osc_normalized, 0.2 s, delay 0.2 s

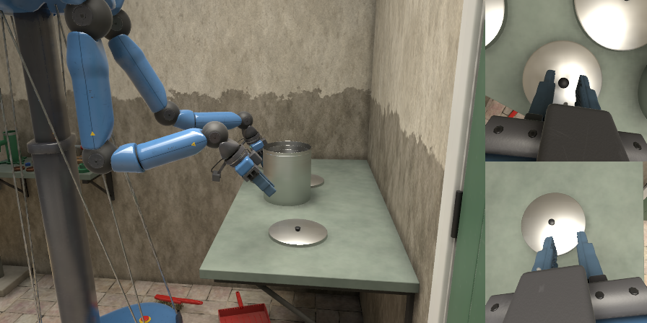R 529 -253 171, 67 -6 -74, -8 -100 0, 30. L 634 321 64, 41 3 -91, 7 -100 0, 30. Base. Camera 300 -1367 584, 13 95 -28, 99 -15 -3

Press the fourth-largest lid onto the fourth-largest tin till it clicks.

[0.000, 0.000, 0.000, 0.000, 0.000, 0.000, 0.37, 0.000, -0.003, -0.073, 0.000, 0.000, 0.000, 0.35, 0.000, 0.000, 0.000]
